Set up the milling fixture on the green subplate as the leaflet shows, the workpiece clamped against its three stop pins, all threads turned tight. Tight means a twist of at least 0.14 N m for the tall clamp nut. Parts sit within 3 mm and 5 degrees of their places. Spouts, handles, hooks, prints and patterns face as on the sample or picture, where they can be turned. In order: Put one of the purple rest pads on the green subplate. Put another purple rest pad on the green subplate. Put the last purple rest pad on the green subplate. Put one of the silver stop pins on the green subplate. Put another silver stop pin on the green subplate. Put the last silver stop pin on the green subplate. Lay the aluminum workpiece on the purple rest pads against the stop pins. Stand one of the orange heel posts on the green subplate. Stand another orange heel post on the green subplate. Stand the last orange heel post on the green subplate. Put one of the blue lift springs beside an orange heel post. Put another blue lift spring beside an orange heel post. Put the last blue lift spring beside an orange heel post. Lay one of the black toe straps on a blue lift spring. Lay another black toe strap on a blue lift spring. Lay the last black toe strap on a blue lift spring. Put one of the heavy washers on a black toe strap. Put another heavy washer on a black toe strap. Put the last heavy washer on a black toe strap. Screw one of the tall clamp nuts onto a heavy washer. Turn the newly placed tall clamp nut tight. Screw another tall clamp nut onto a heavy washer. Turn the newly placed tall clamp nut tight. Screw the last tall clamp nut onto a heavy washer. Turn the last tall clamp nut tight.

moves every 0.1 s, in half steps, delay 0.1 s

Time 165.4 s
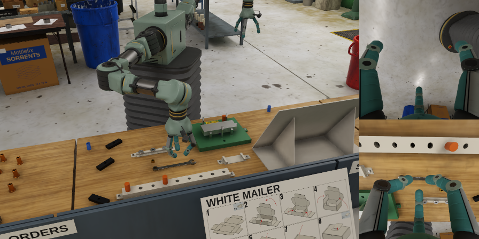C531 R496665478500600500403500525030t500477647i520512647m480511646e435605513 L599632734500600500465500406142t500582647i571459647m429459647e540560771

R448498422497502500500
R461502441
R471508460
R482518474
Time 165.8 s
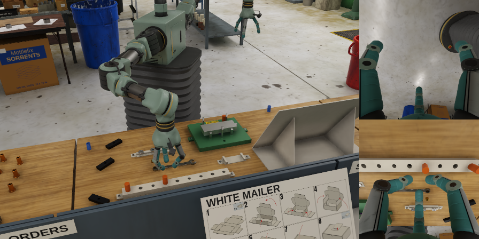C531 R486666461500600500404500526030t500477647i520512647m480511646e437604512 L599632734500600500465500406142t500582647i571459647m429459647e540560771

R489524488
R495524496
hold
hold
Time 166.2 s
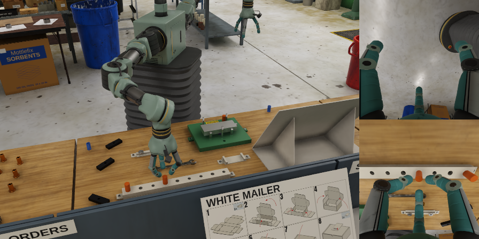C531 R483670457500600500404500526030t500477647i520512647m480511646e439604512 L599632734500600500465500406142t500582647i571459647m429459647e540560771

hold
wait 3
R499496504
hold
hold
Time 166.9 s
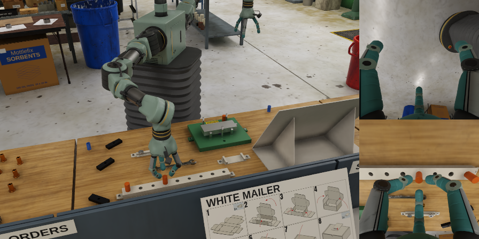C531 R484671457500600500404500526030t500477647i520512647m480511646e439605512 L599632734500600500465500406142t500582647i571459647m429459647e540560771

hold
R500506503
R500514503
R500520503
R499518502
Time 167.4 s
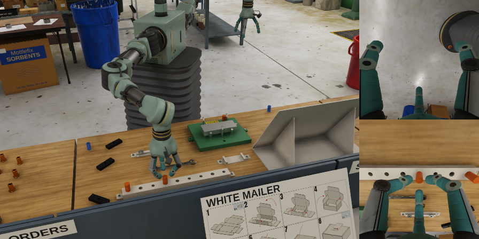C531 R484672458500600500404500526030t500477647i520512647m480511646e439605512 L599632734500600500465500406142t500582647i571459647m429459647e540560771

R497516503
R497512503
R497512503
R499514502
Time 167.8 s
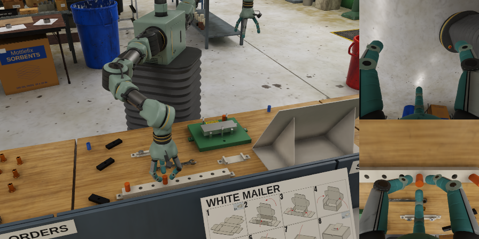C531 R484675458500600500404500526030t500477647i520512647m480511646e439605512 L599632734500600500465500406142t500582647i571459647m429459647e540560771

R499510502
hold
hold
hold
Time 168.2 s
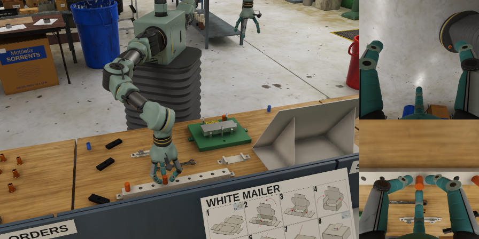C531 R484678458500600500404500526030t500477647i520512647m480511646e440605512 L599632734500600500465500406142t500582647i571459647m429459647e540560771

Rt500505500i495497500m504498500
hold
Rt500505500i495497500
Rt500505500i495497499m504498500
Rt500505500i495497500m504498500
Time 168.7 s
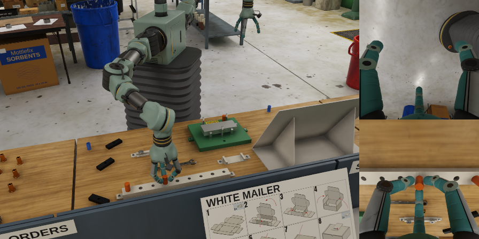C531 R484678458500600500404500526021t500481647i515509647m483510646e440605512 L599632734500600500465500406142t500582647i571459647m429459647e540560771

Rt500505500i495497500m504498500
Rt500500499i500499500m504497500
Rt500503499i496497498m503498499
Rt500507496i491494494m507495495
Rt500509496i488494493m509495494
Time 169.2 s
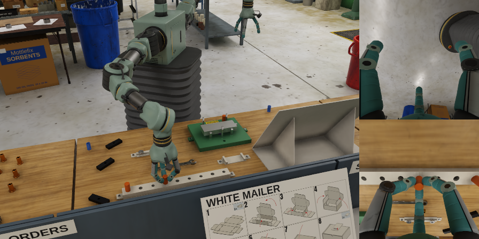C531 R484677458500600500404500526015t500484647i513508647m487508647e440605512 L599632734500600500465500406142t500582647i571459647m429459647e540560771

R499498502i489494494
Ri490494495
hold
hold
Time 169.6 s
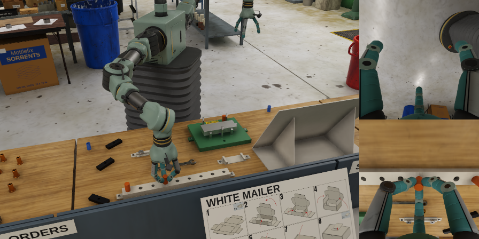C531 R484678458500600500404500526013t500485646i512507646m487508646e440605512 L599632734500600500465500406142t500582647i571459647m429459647e540560771

R500482503
R500466503
R500448506
R499444510
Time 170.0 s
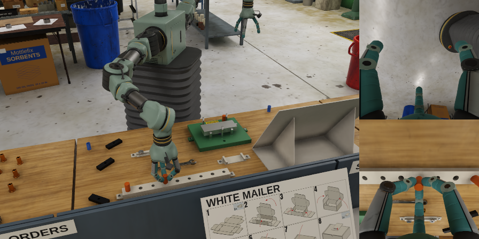C531 R484676458500600500404500526013t500485646i512507647m487508646e439605512 L599632734500600500465500406142t500582647i571459647m429459647e540560771

R504450520
R510462532t500509496i489492493m510494494
R518474552t500510495i487492492m512493493
R524482570t500511495i486491492
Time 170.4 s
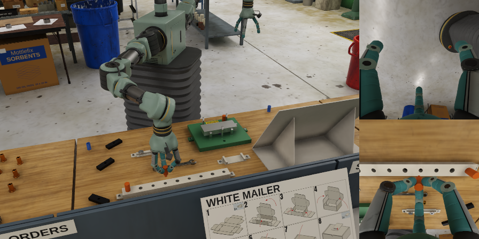C531 R485668460500600500404500526013t500485646i512507647m487508646e437605513 L599632734500600500465500406142t500582647i571459647m429459647e540560771

R533486594i487492492
R542484612
R547484627
R549482634
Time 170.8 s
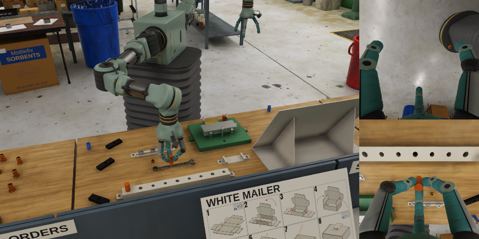C531 R490666474500600499404500526013t500486646i512507646m487508646e431605514 L599632734500600500465500406142t500582647i571459647m429459647e540560771

R551484635
R549484634
R549484634
R549484634
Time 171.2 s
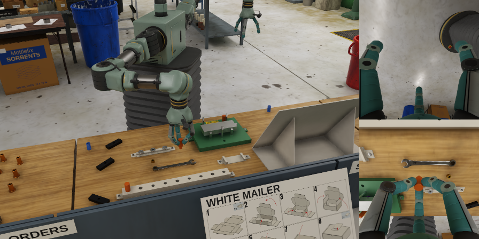C531 R498663496500600499404500526012t500486646i511507646m487508646e430605515 L599632734500600500465500406142t500582647i571459647m429459647e540560771

R549484634
R549484634
R549482634e575480483 Le503498497
R550482632
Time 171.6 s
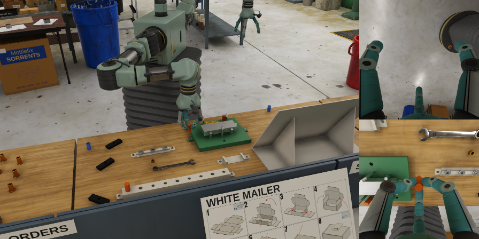C531 R506662516500600499404500526012t500486646i511507646m487508646e436604513 L599632734500600500465500406142t500582647i571459647m429459647e540560771

R549482628
R545486623
R538490606
R530496586
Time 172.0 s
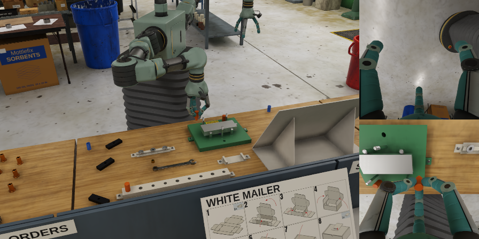C531 R515659540500600499403501526012t500486646i511507646m487508646e452600510 L599632734500600500465500406142t500582647i571459647m429459647e540559771

R519514561
R513534540
R506556521
R501568508
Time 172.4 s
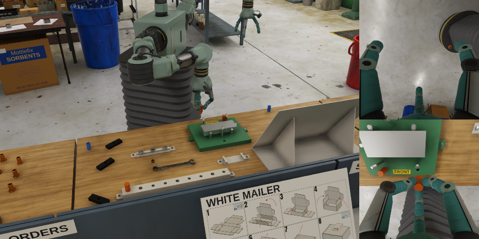C531 R520661553500600500404500526012t500486646i511507646m487508646e464599510 L599632734500600500465500406142t500582647i571459647m429459647e540559771

R499566502
R497554500e509518502
R497532500500500500500e507508501
R497514500t500510495i489492493m511494494e507502501
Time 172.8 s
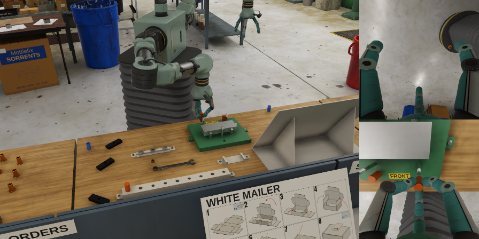C531 R521672554500600500404500526012t500486646i511507646m487508646e466603510 L599632734500600500465500406142t500582647i571459647m429459647e540559771

Rt500507497i491493495m508495496e504500501
hold
hold
hold
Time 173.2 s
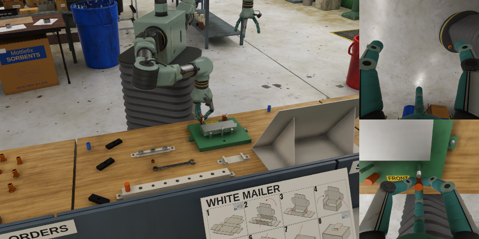C531 R520674554500600500404500526013t500485646i512507646m487507646e466604510 L599632734500600500465500406142t500582647i571459647m429459647e540559771

hold
hold
R497498497
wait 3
R499504502
R497508503
